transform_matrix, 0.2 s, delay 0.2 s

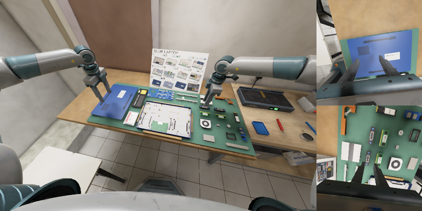R 623 -269 86, -1 1 -100, -99 11 1, 33. L 601 384 120, 0 0 -100, 99 -14 0, 76. Base. Camera 133 6 597, 65 5 -76, 8 -100 0
right matrix: -0.112 -0.994 -0.007 0.623 -0.994 0.112 0.008 -0.269 -0.007 0.007 -1.000 0.086; gripper: 0.033
left matrix: 0.139 0.990 0.003 0.601 0.990 -0.139 0.004 0.384 0.004 0.003 -1.000 0.120; gripper: 0.076
base: 0.000 0.000 0.000

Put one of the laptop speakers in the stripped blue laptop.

right matrix: -0.134 -0.991 -0.002 0.630 -0.991 0.134 -0.002 -0.283 0.002 0.002 -1.000 0.058
left matrix: 0.139 0.990 0.003 0.602 0.990 -0.139 0.004 0.384 0.005 0.002 -1.000 0.120
